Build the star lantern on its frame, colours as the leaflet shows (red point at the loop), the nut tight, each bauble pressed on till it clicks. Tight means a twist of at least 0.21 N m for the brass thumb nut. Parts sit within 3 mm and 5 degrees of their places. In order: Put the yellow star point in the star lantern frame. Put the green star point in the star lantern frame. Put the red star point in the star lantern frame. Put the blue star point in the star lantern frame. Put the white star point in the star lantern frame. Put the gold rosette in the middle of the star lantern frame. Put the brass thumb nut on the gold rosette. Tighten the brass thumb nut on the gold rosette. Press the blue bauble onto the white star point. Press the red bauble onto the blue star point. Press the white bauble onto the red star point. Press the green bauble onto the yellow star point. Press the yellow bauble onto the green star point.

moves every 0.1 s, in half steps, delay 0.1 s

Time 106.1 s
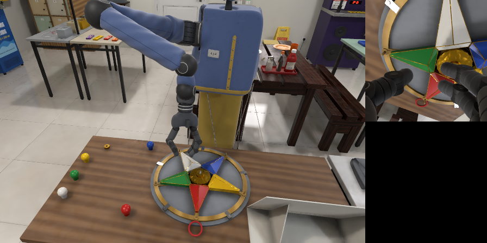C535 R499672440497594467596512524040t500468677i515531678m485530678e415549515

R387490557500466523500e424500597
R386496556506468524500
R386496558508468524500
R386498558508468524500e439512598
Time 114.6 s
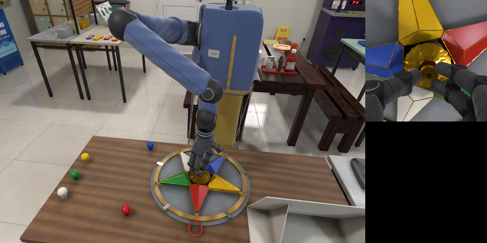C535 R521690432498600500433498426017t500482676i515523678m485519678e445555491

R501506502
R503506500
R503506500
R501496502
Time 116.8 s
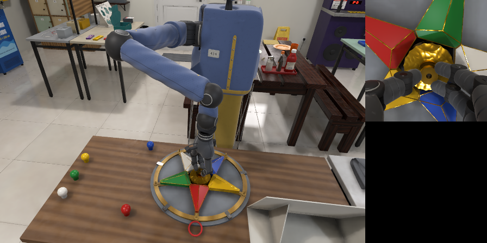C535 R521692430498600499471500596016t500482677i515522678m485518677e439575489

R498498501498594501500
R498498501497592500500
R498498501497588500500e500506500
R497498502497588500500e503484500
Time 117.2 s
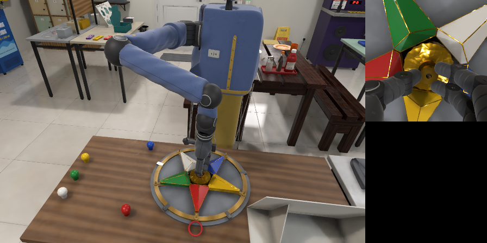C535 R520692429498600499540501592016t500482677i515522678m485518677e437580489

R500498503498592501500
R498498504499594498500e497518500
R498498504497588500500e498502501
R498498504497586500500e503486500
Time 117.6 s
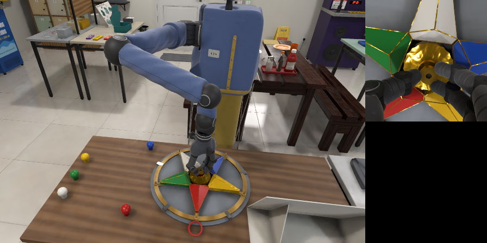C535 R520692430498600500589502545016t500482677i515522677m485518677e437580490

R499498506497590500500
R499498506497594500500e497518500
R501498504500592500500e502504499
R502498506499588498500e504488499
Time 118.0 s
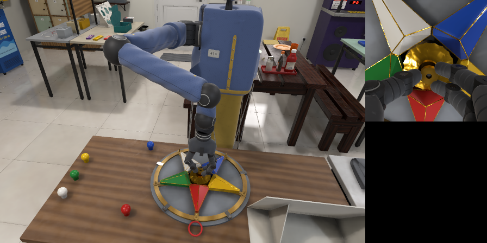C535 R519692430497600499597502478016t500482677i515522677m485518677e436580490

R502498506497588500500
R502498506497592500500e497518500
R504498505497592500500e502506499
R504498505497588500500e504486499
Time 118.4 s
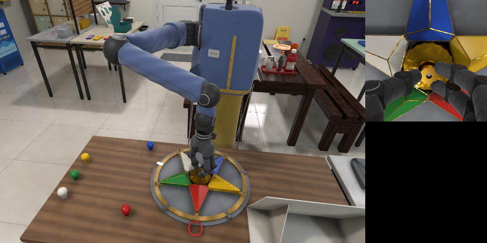C535 R519692431498600499561501421016t500482677i515522677m485518677e436580490

R504498505499590498500
R505498504499590498500e499520498
R505498504498582501500
R504498502498546501500
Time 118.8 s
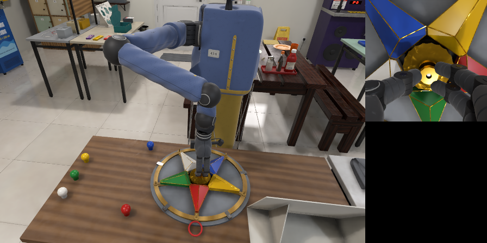C535 R520692431498600500498500400016t500482677i515522677m485518678e436580490

R502498503500514500500
hold
hold
Rt500509496i500492497m500492497e504486499
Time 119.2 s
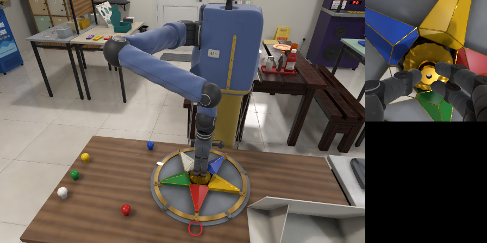C535 R520692432497600500485500401016t500482677i515522677m485518678e436581490

Rt500502499i500498499m500498499
Rt500499500i500501500m500501500e503482500
R503498500500492500500t500497500i500502500m500502500e507474499
R503498500500460500500t500496500i500503500m500503500e507476499
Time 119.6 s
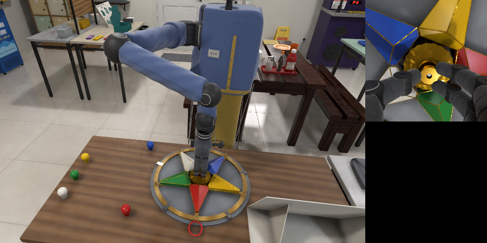C535 R520692432497600500486500401019t500481677i515524678m485520678e437578490

R503498500503424500500t500493500i500505500m500505500
R501498502503408500500t500493500i500504500m500506500
R503496498502406499500t500495500i500501500m500506500e506478501
R502496499502406499500t500498500i500498500
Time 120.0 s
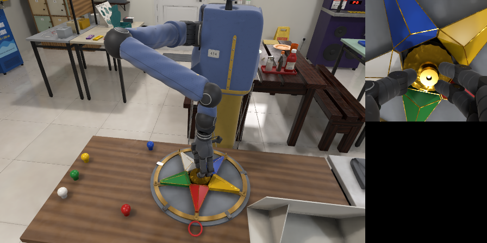C535 R520692432497600500533501405029t500474677i515528678m485524678e439573490

R504496499502406499500m500501500e504478502
R502498499502406499500m500499500
R503496498500404497500e508474501
R503498498499406498500
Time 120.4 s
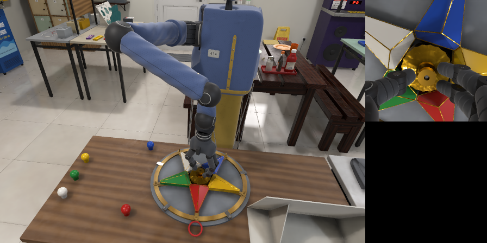C535 R520692431499600500591501458032t500472677i515526678m485527678e440567490

R503496498499406498500
R503498500500410500500
R501498502500414500500
R503496500500416500500
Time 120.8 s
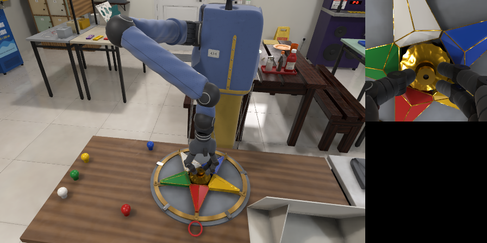C535 R521692430500600500596500526032t500472677i515526678m485527678e442561490

R501496502498410501500
R502496503498406501500
R502496503498404501500
R503498500500406500500e522470498
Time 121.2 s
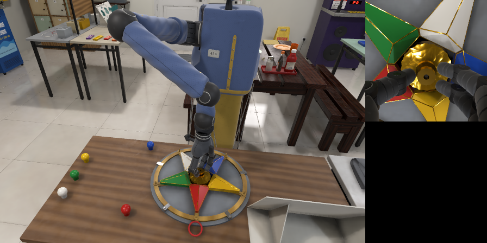C535 R520692430500600500557500582032t500472677i515526678m485527678e444556491

R503498500501406502500
R503496500498406501500
R501498502498406501500
R501496502500406500500e526470500
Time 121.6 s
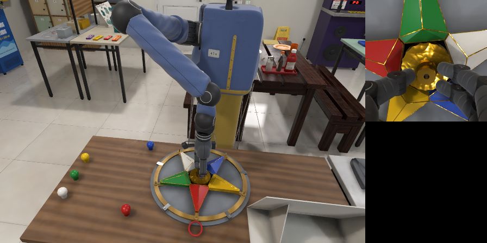C535 R520692430500600500490500599032t500472677i515526678m485527678e449549491

R503496500500406500500
R503496500500406500500
R501498502500404500500e530470499
R501498502498406501500
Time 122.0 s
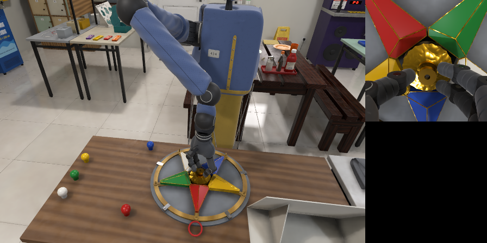C535 R521692430500600500433500574032t500472677i515526678m485527678e455542491

R502496503498406501500
R501496502500406500500e534472501
R501498502500406500500
R504498502500406500500
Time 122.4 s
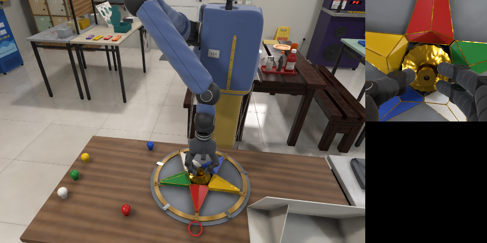C535 R520692430500600500400500502032t500472677i515526678m485527678e463534492

R503496500500406500500
R503496500498404501500
R501498502498406501500e546474500
R501498502500434500500
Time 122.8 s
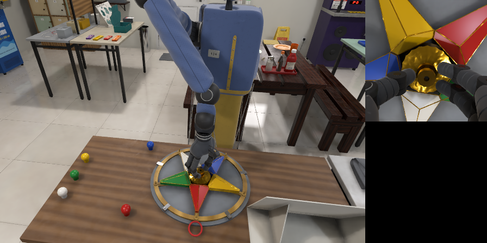C535 R521692431500600500423500436032t500472677i515526678m485527678e471527493

R501496502500474500500
R501498502
hold
Rt500502500m500499501
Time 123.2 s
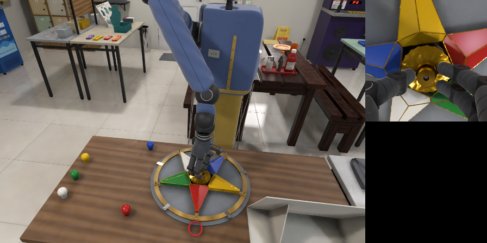C535 R520692430500600500438500421032t500472677i515526678m485527678e475524493

Rt500506500i500496501m500496501
Rm500495500e485518494
Rt500505500i500496500m500494500e475522494
R501498502500502500500t500500499i500494500m500494500e478522494
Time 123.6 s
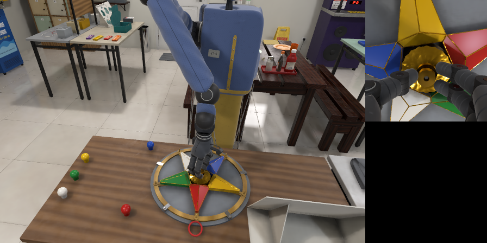C535 R521692431500600500438500422024t500477677i515523679m485523678e474525493

Ri500494500m500494500e481520495
Rm500499500e479520496
Ri500494500m500500499e481522495
R501498502500502500500t500499500i500494500e478524494
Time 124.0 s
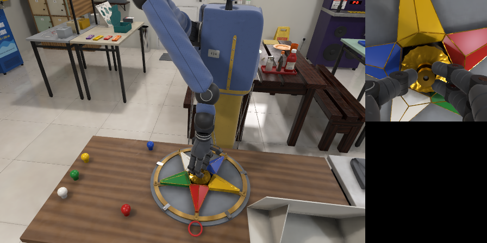C535 R520692430500600500437500422021t500476676i515517678m485520679e469528493

R501498502500528500500i500494499e464538493
R501498502500566500500t500503499i500497498m500495499
R501498502500588500500t500510497i500493496m500491497
R502498503500592500500t500515495i500490495m500487496
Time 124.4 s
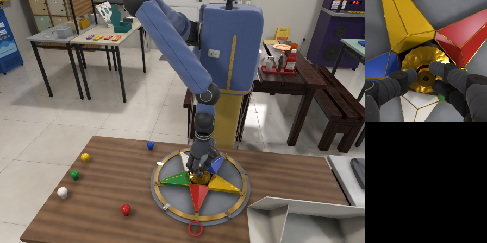C535 R520692430500600500415500447018t500475676i515513678m485519678e461534492

R502496503500594500500t500515495
R502496503500594500500i500489496
R502496503502596499500
R502496503502594499500e476536496
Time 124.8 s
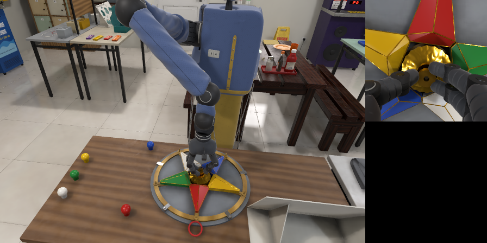C535 R520692430500600500401500516015t500478676i515513678m485518678e454542491

R504496505500594500500
R505496504500594500500
R505498504500594500500
R505496504500594500500e482538496
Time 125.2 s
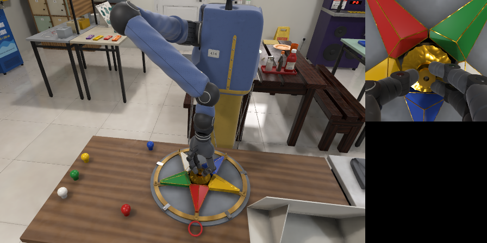C535 R520692430500600500436500577015t500478676i515513678m485518678e448550491

R507496502502592499500
R507496502502596499500e485536497
R507498502500596500500
R507498502500594500500
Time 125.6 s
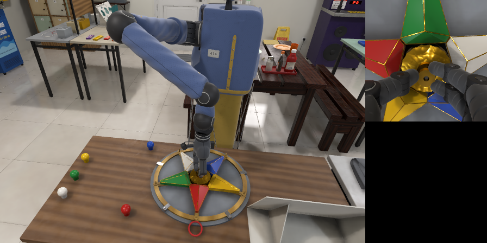C535 R520692430500600500502500600015t500478676i515513678m485518678e444557491

R507496499500594500500e486534498
R507496499500594500500
R507498499500594500500e490532497
R507498499499594498500
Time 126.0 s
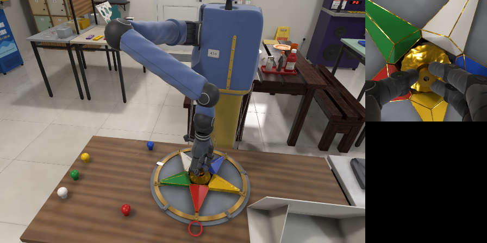C535 R520692431500600500567500574015t500478676i515513678m485518678e440565491

R506496498500596500500
R506498498500596500500e493532498
R506498498500594500500
R503496498500594500500
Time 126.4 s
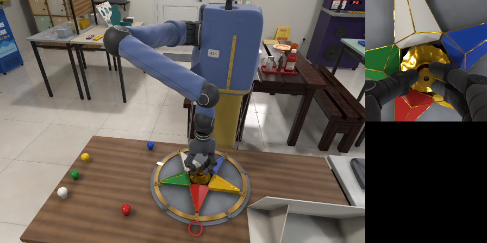C535 R520692431500600500599500511015t500478676i515513678m485518678e438571490

R503498498500596500500e496528498
R503498498500594500500
R503498498498594501500
R500498497498596501500e493526501
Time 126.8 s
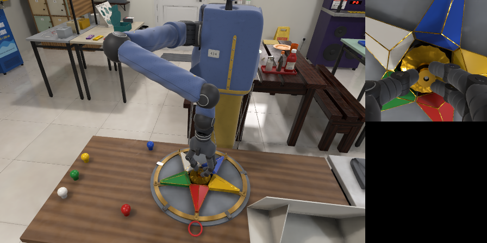C535 R521692431500600501582500443015t500478676i515513678m485518678e436577490

R500498497500594500500
R500498497500594500500
R499498498500594500500e496518501
R500498500500590500500e504484499
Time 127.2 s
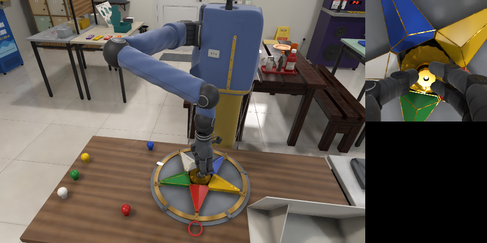C535 R521692431500600500524500403015t500478676i515513678m485517678e435583490

R500498500498566501500
R498498501498532501500
hold
R498498501
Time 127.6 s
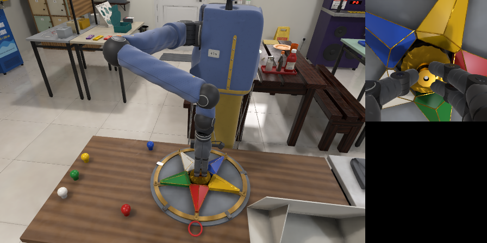C535 R521692430500600500484500401015t500478676i515513678m485517678e435581491

hold
R501498502500500500500
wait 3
R501498502500500500500i500490496m500488495
hold
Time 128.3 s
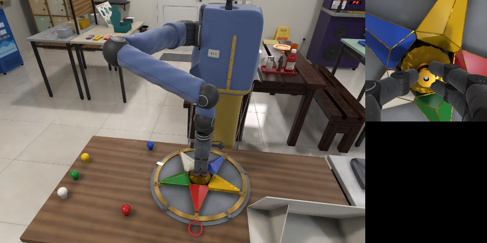C535 R521692430501600500484500401015t500478676i515513678m485518678e435582491

hold
hold
R501498502500500500500
hold
hold
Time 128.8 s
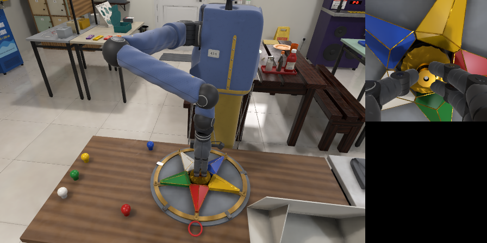C535 R521692430501600500483500402015t500478676i515513678m485517678e435582491

hold
R501498502500496503500t500511496i500492497m500491497e508490497
R498498501500494503500t500504499i500497499m500496499e506482498
Rt500499500i500501500m500501500e504480499
R498498501500492500500t500498500i500502500m500502500e509476498
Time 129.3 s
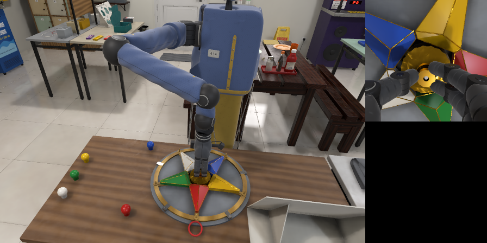C535 R521692430500600500484500401016t500477676i515513678m485517678e436580490

R498498501500458500500t500497500i500503500m500503500e507476499
R501496502498420501500t500496500i500504500m500504500
R501498502498402501500t500495500i500511500m500506500e513472497
R504498502500400500500i500512499m500505500
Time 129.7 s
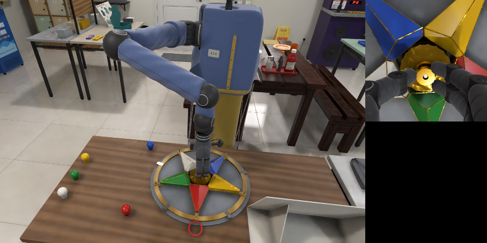C535 R520692430500600500514500401023t500473676i515517678m485520678e437574491

R504496502500402500500t500499500m500504500
R503496500498402501500t500502500i500503500e512474499
R503496500498402501500
R503496500500404500500i500498500e514472499
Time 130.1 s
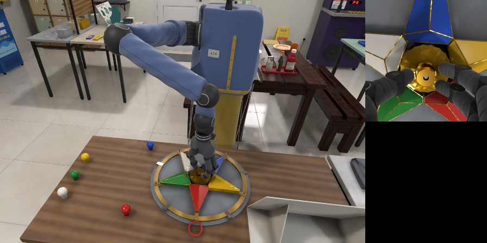C535 R520692430500600500578500438034t500471676i515528677m485525678e439567491

R501498502501408502500i500498500
R503496500498412501500
R502498503500412500500e504492499
R501496502500406500500
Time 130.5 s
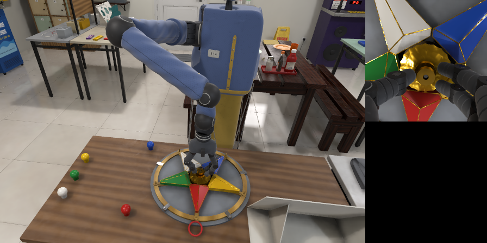C535 R521692430500600500600500503031t500472676i515526678m485526678e442561490

R501498502498404501500
R503498500498402501500e519472498
R504496502500404500500
R504496502500404500500e520470500
